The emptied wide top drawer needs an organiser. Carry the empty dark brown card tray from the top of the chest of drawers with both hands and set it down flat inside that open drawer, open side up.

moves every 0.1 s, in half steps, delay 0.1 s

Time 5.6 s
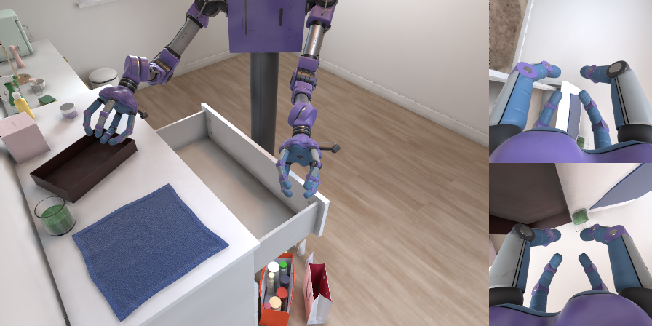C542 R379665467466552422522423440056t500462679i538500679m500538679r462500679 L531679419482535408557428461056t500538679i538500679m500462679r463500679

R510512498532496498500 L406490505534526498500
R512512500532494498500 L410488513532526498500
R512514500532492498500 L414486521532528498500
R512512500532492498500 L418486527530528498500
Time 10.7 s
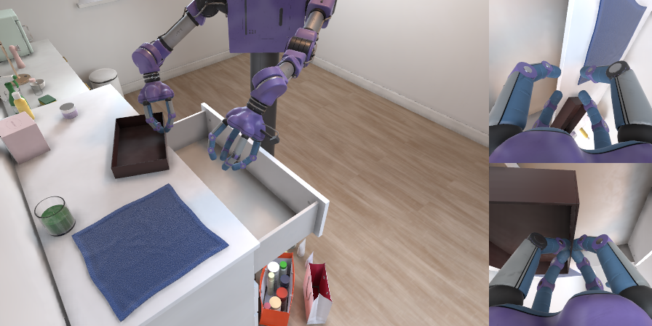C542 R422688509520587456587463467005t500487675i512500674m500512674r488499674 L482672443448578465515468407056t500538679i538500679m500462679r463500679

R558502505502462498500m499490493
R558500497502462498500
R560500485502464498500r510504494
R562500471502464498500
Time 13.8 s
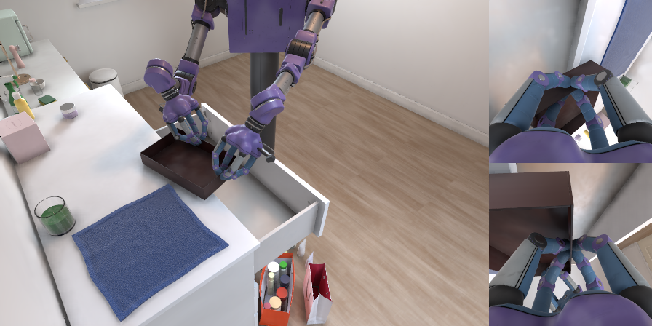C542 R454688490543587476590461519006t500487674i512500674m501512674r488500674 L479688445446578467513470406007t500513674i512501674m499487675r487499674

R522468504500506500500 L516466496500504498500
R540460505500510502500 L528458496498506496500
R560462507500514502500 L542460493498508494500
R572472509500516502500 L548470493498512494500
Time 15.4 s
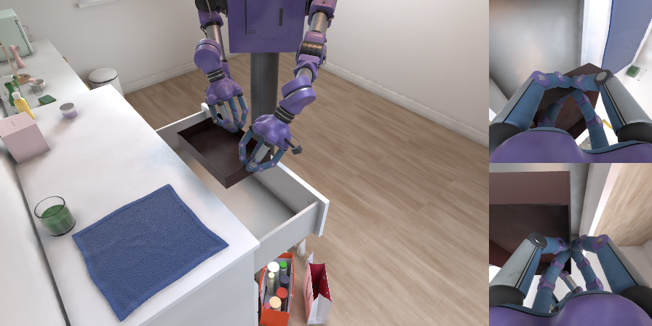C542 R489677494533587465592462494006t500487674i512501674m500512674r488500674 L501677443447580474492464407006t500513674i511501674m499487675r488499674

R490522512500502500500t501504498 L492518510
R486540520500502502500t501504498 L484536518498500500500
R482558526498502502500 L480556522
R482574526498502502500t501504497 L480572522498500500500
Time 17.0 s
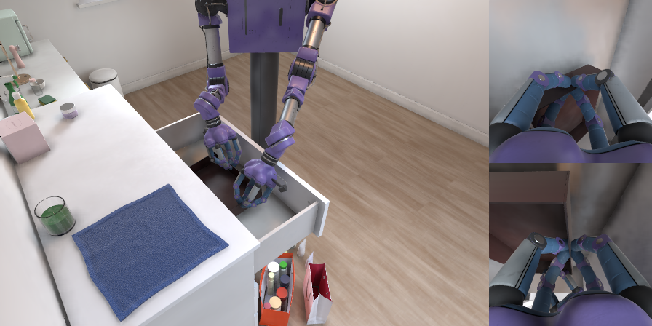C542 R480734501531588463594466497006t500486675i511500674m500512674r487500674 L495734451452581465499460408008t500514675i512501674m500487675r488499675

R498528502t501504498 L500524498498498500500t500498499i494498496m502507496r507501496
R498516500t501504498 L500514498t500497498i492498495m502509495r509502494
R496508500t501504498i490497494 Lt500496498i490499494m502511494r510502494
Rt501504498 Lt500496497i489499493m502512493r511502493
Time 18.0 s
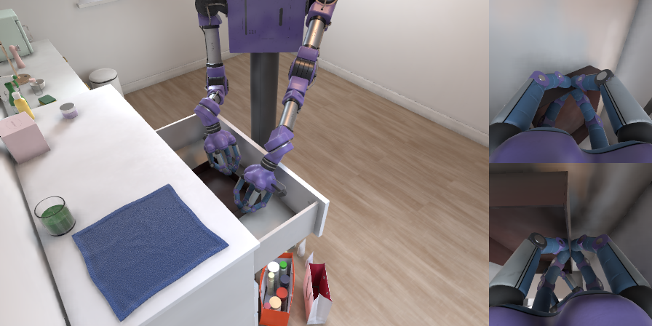C542 R480738501531587462594466498008t500486675i512501674m501513674r487500674 L495738451452580464500459409008t500514675i512501674m499486675r487499675

R498504502t500495500i505500500m500505500r495500500 Lt500505500i505500500m500495500r495500500
Rt500490502i511499502m499510502r489501502 Lt500510502i511499503m501490502r489501502
Rt500490503i512499504m499511504r490500504 Lt500509503i512499504m501489503r488501503
Rt500493503r492500504 Lt500507503m501492503r491501503
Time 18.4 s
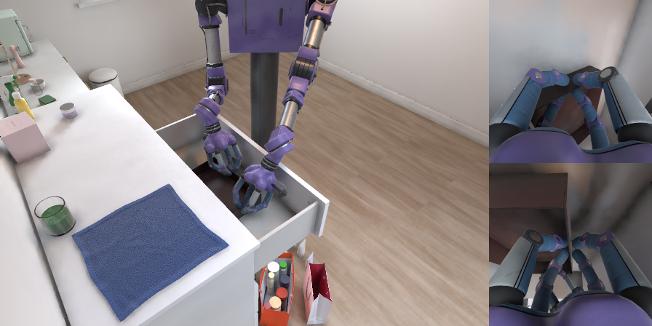C542 R480738501531587462594466498027t500476677i522500676m500522676r477500676 L495738451453580464500459409027t500523676i522500676m500477677r478499676

R498500500t500491502i511500503m500511503r490500503 L498498500t500509502i511500502m500490502r490501502
R498490500t500486501i515500501m500516501r485500501 L498488498t500515501i516500501m500485501r485501501
R498476500i513500501 L498474496t500513501i514500501r487500501
R500458500t500493500r491500500 L498456494
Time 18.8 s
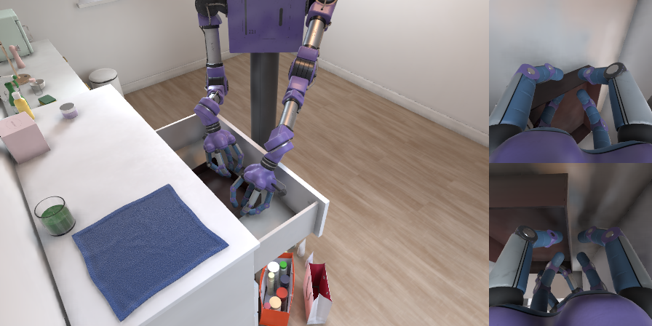C542 R480736501531588463594466498056t500462679i537500679m500537678r463500679 L495736450453580464500459409056t500538678i537500678m500463678r463500678

R498442500t500497500 L496440492
R498422504 L502420490
R500406512i501500500 L510404490r499500500
R502398520 L520398492
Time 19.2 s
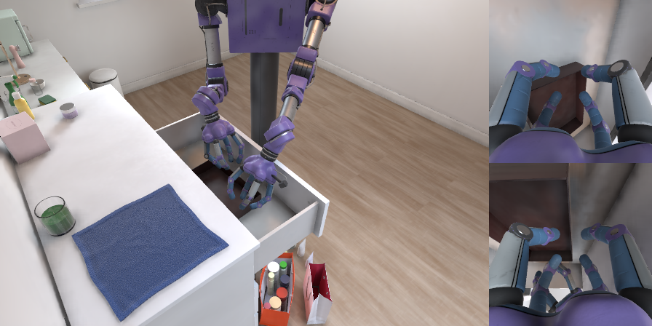C542 R479721502530587462594466498062t500459679i540500679m500541679r459500679 L496720449453580464500459409061t500541679i541500679m500460679r460500679

R502396524 L526400494502502500500
R502398526502500500500 L530400494
R502400526 L530402494
R500414524 L524414494502502500500
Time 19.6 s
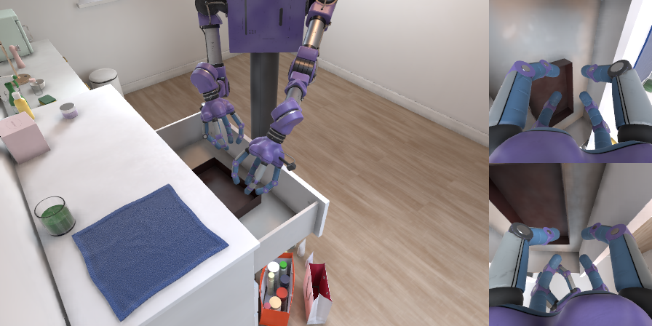C542 R480699508530587462594466497062t500459679i541500679m500541679r459500679 L501699447452580464500460409061t500541679i541500679m500460679r459500679

R500434518 L518436496
R502464510 L510464496502500500500
R502486502 L504488500
hold
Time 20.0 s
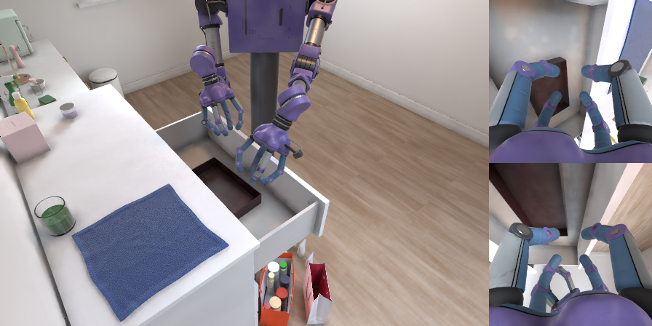C542 R480690510530588462594466497062t500459679i541500679m500541679r459500679 L504690447452581466499461408061t500541679i541500679m500460679r459500679

hold
hold
hold
hold
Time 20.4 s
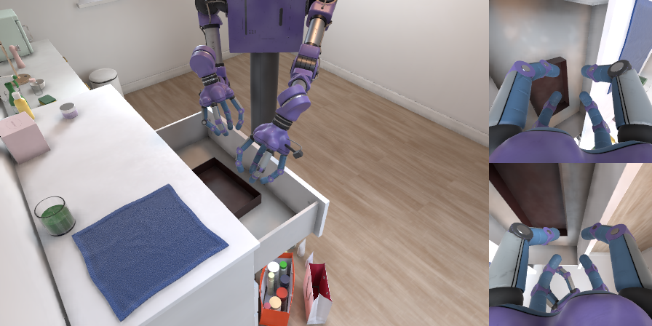C542 R480690510530588463594466498062t500459679i541500679m500541679r459500679 L504690447452581466499461408061t500541679i541500679m500460679r459500679

hold
hold
hold
hold
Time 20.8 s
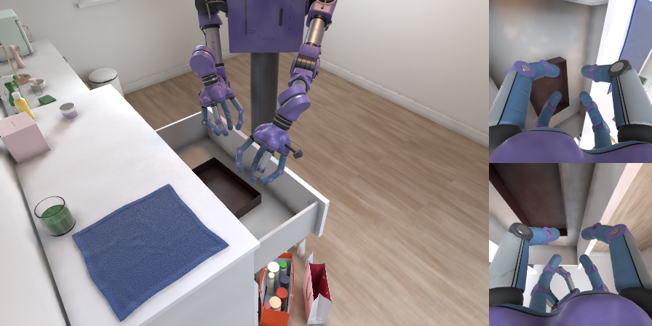C542 R480690510530588463594466498062t500459679i541500679m500541679r459500679 L504690447452581466499461408061t500541679i541500679m500460679r459500679

done
